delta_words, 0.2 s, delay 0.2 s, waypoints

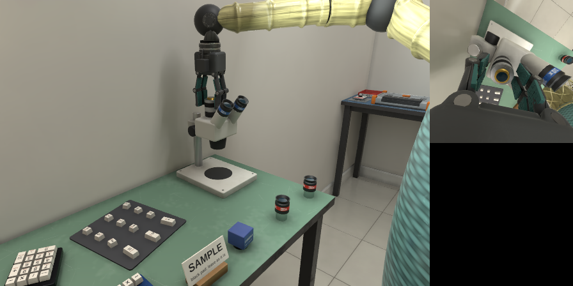R -16 202 904, -1 100 0, 83 1 -56, 58. Camera 465, -1 35 94, 100 2 0

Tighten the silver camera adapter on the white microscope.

R left 1 down 1 ccw 43 close 27
